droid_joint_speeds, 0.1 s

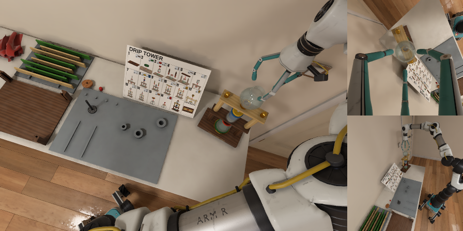R joints 35 132 -80 58 -42 82 54, 32 -849 454, 1 0 -100, 61 79 0, 77, tips 0 -45 199, 39 23 200, -38 22 199. Torso joints 448. Base. Camera 44 -344 1001, 20 -33 -92, -69 -72 10

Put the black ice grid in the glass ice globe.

[0.00, 0.00, 0.00, 0.00, 0.00, 0.00, 0.00, 0.56, 0.000, 0.000, 0.000, 0.000, 0.000, 0.000, 0.000, 0.000, 0.000, 0.000, 0.000, 0.000, 0.00]
